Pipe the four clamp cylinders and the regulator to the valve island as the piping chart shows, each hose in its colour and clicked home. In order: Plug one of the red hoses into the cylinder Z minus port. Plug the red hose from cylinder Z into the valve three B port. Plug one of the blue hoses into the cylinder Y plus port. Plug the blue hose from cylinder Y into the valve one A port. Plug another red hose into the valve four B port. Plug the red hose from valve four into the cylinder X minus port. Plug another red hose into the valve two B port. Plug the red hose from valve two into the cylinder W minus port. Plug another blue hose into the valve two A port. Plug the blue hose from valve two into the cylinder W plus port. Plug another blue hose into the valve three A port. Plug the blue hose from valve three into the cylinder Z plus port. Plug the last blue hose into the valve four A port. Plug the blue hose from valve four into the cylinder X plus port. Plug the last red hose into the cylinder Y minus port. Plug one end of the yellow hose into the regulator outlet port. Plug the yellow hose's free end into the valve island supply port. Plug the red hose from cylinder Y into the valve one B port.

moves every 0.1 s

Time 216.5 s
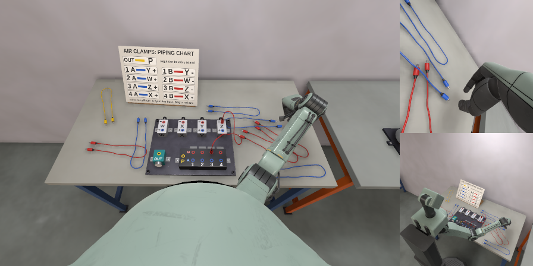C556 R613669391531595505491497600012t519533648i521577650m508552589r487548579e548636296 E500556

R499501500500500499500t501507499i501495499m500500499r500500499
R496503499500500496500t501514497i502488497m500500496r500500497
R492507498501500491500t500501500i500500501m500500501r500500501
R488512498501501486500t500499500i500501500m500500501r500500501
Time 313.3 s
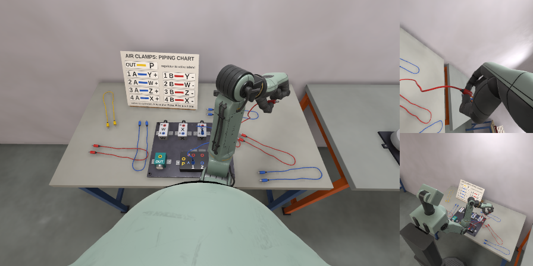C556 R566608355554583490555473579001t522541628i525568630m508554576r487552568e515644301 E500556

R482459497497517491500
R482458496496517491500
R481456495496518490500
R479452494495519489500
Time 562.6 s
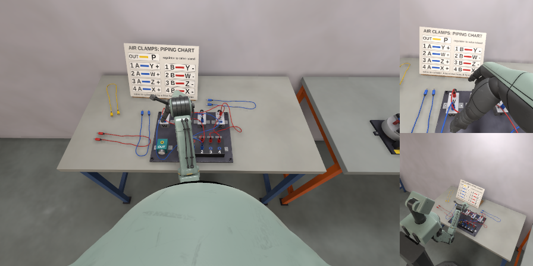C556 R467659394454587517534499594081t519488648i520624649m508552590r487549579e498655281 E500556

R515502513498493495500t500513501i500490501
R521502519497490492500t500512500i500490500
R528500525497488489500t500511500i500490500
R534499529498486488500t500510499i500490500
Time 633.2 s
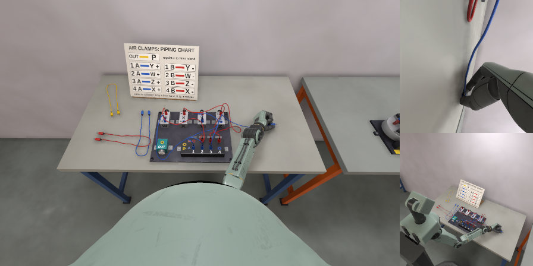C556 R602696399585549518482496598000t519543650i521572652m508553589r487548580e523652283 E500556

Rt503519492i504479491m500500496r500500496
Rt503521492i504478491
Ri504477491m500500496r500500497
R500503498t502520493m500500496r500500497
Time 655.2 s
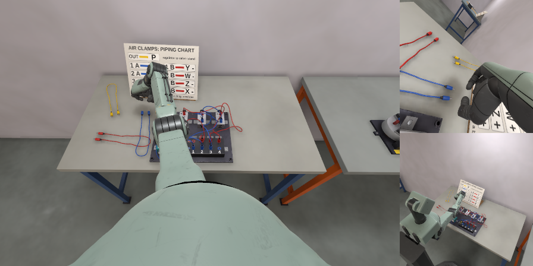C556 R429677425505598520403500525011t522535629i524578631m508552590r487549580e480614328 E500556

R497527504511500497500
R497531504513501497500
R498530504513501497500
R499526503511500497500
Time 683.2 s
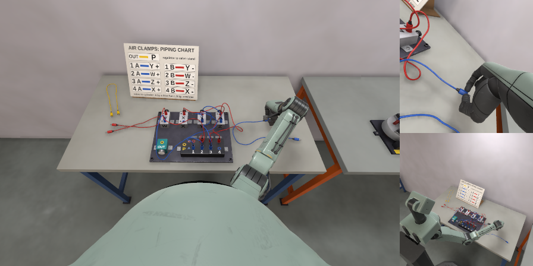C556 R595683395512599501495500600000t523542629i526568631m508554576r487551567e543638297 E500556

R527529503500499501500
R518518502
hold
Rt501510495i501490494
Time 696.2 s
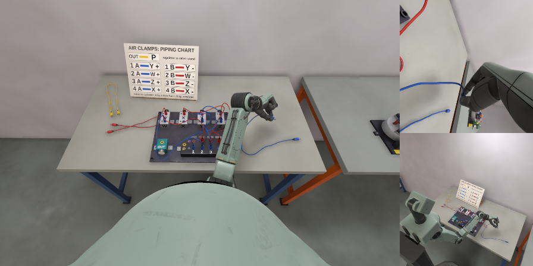C556 R586662386564574479535496593000t520543648i522570651m508554576r486552567e518650291 E500556

R481484485505516512500
R481484485505516512500
R481485485506516512500
R481487485507515512500
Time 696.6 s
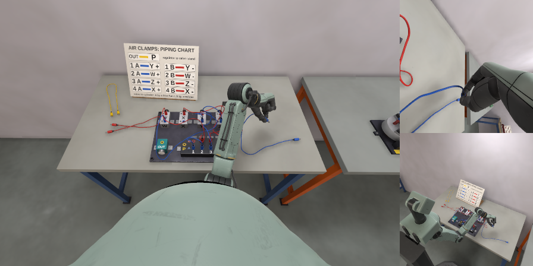C556 R578657379546585475555495583000t520544648i523570651m508554576r486552567e517648294 E500556

R481489484507514512500
R481491484508514512500
R481493483510514512500
R480495483511513512500
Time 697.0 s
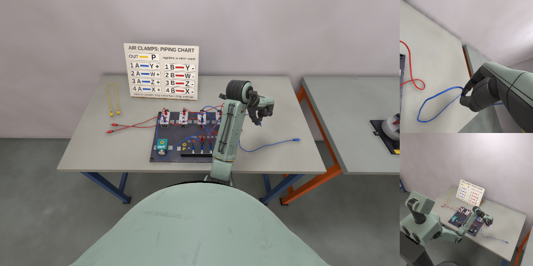C556 R568653372525595480572496570000t520544648i523570651m508554576r486552567e517649292 E500556

R480497483511512512500
R480499482512511512500
R480500482513511511500
R479501482513511510500
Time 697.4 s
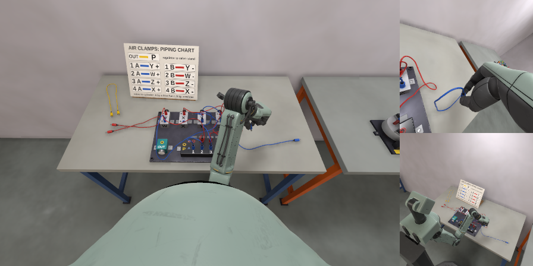C556 R557653364504600499584497554000t520544648i523570651m508554576r486552567e515653285 E500556

R478502481513510510500t504519493
R478504481513509509500
R478506480513508509500
R478507480512506508500
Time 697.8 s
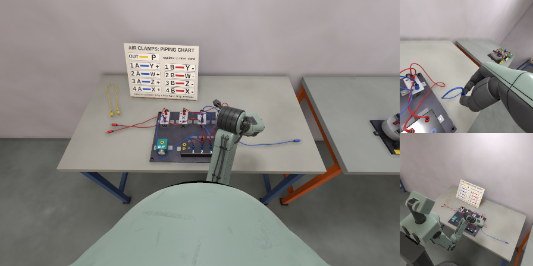C556 R547654356492598520591499541000t520544648i523570651m508554576r486552567e510658271 E500556

R478509480512505507500
R479511481511505507500t504516495i502481493
R480513483510504507500t504514495i501483494
R482514486509502506500t503508498i500489497m500500499r500500499
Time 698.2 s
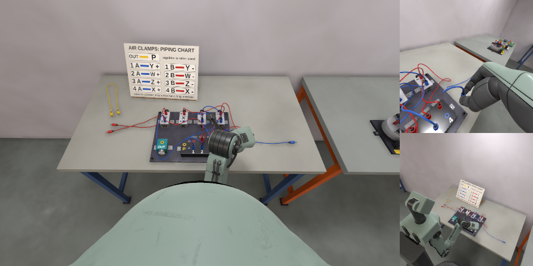C556 R537659349484592537594502535000t521543648i522570651m508554576r486552567e505662251 E500556

R484515490507502504500
R486515493506502504500i502490497
R489514496504501503500t501510497
R492513499503500502500
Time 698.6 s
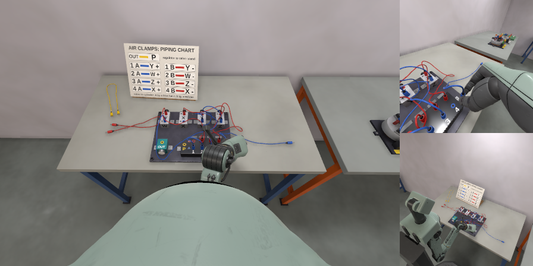C556 R531665347481588544594504533000t522542649i522570651m508554575r486552567e502662237 E500556

R495511502
R497509504
R498506504
R499504502
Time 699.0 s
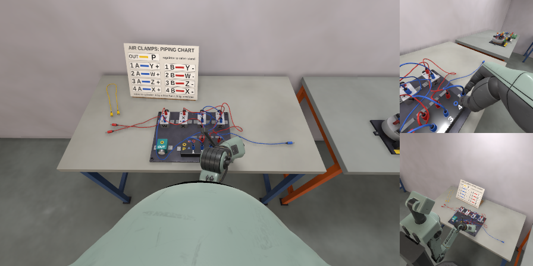C556 R530669348480587545594504534000t522542649i522570651m508554575r486552567e502662234 E500556

hold
hold
R500500500
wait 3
R498502503
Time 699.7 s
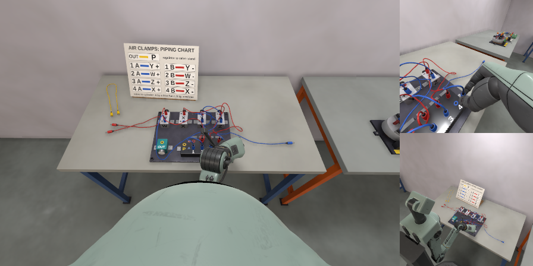C556 R530669348480587545594504534000t522542649i522570651m508554575r486552567e502662234 E500556

R497506506501500499500
R496511509501500497500
R495514510501501497500t500510497m500500501r500500501
R495515509501500498500
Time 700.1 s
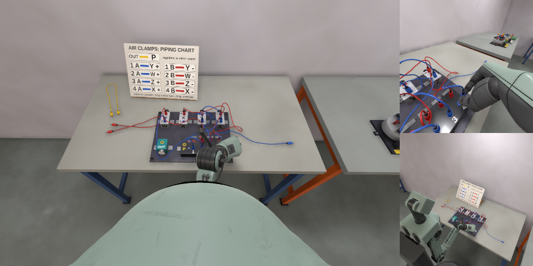C556 R528674352483587546594500533000t521542649i522570651m508554575r486552567e502662234 E500556

R497513506501500498500
R498509503
R499506501
R500503500
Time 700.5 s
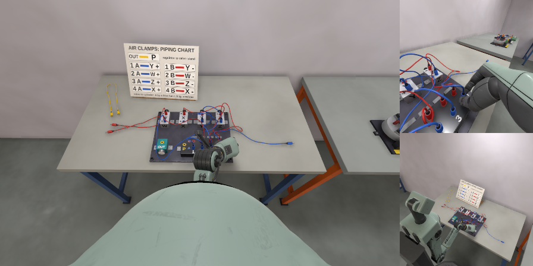C556 R527678354485587547594499533000t521543649i522570651m508554576r486552567e503662233 E500556

hold
hold
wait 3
R501501500500500499500
R501502500
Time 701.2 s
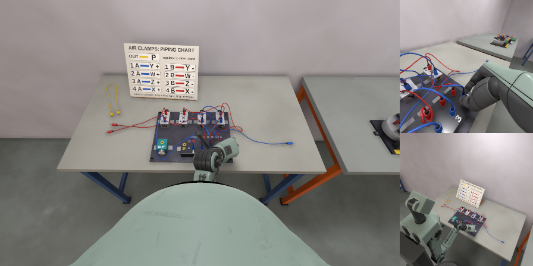C556 R528679354485587547594498533000t521543649i522570651m508554576r486552567e503662233 E500556

R500503500
R500503500
R500503500
R500503500
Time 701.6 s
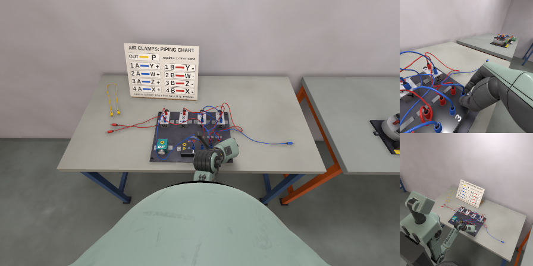C556 R528680354486587547594498533000t521543649i522570651m508554576r486552567e503662233 E500556

R500503500t500511497i502487496
Rt500513496i502485495
Rt500515495i502483494
R500502500499499499500t501517494i503481493
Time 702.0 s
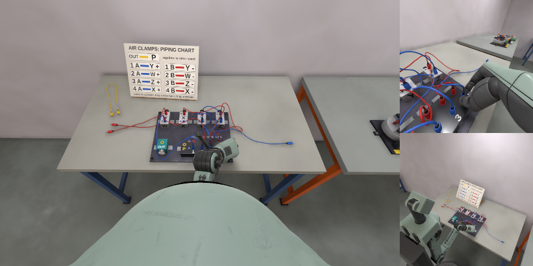C556 R528680354486587547594497533000t521543649i521570651m508554576r486552567e503661233 E500556

Rt501519493i503480492
R500502500500500500500t501520493i504479492
hold
hold
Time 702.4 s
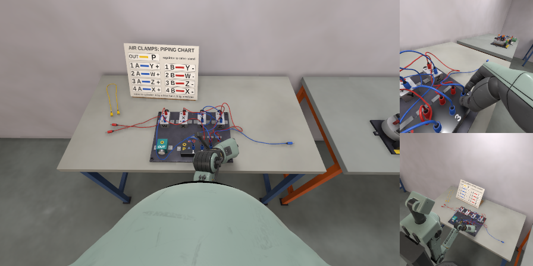C556 R528680354486587547594497534000t521543648i523569651m508554576r486552567e502661232 E500556

hold
R499503501
R499504501
R500505501
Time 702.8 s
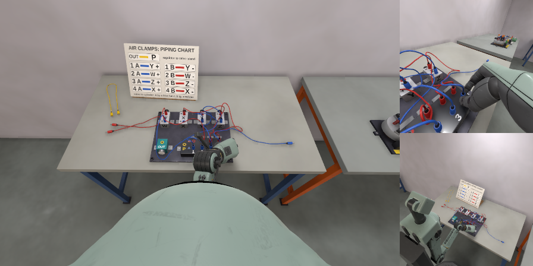C556 R527680354486587547594497534000t521543648i523569651m508554576r486552567e503661232 E500556

R500506500
R500506500
hold
hold
hold
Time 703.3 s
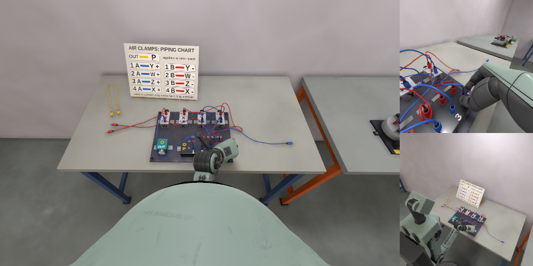C556 R528681354486587547594497534000t521543648i523569651m508554576r486552567e503661232 E500556

R499505501
R499506501
R500506500
R500506500
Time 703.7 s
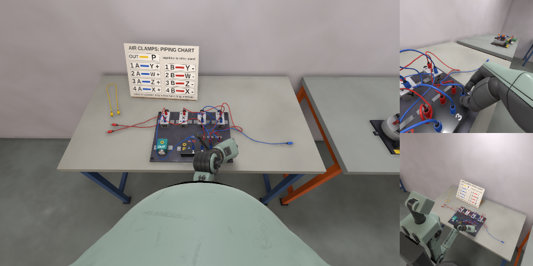C556 R527681354486587547594497534000t521543648i523569651m508554576r486552567e503661232 E500556

hold
hold
hold
R500503501t501510497i501489496
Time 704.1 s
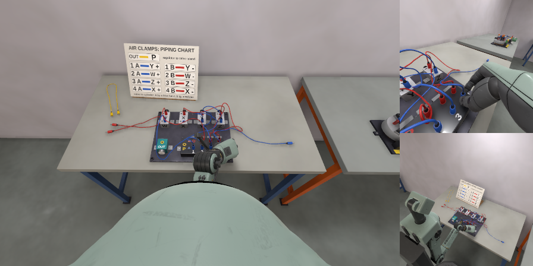C556 R527681354486587547594497534000t521543648i523569651m508554576r486552567e503661232 E500556

R500500501t500501500i500499500
R500500501t500499500i500501500
hold
R500499501t500499500i500500499
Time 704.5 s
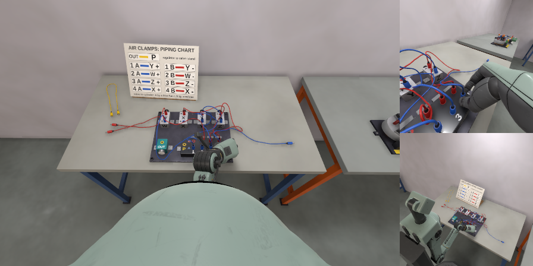C556 R527681354486587547594497534002t520541649i523571651m508554576r486552567e502661232 E500556

Ri500501500
R499498501t501497500i500503500
R499498502t501497499i500504500
Ri500502500
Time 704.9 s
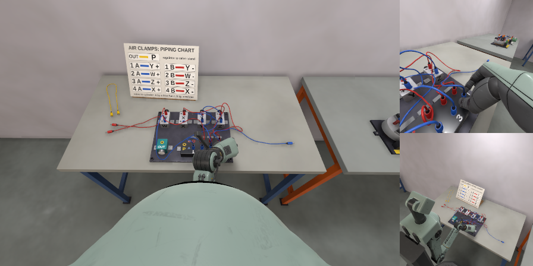C556 R527680355486587547594497534006t521538648i523574651m508554576r486552567e503662233 E500556

Rt499500500i499501500m500499506r500498505
Rm500500507r501497508
Ri498499499m500500507r501497508
Ri499496499m500500509r500499508
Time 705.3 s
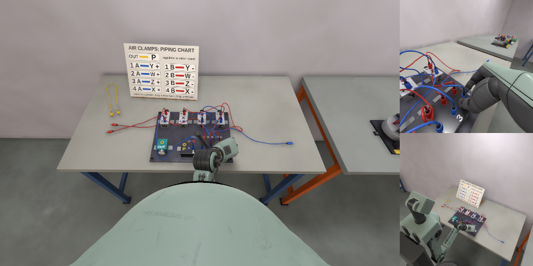C556 R527680355486587547594497534006t520539649i522574650m508553583r487549576e503662233 E500556

Rt500504500i500493499m500499507
Ri500495500r500500503
Rt499504500i500498500
R500500501t500506498i501494498
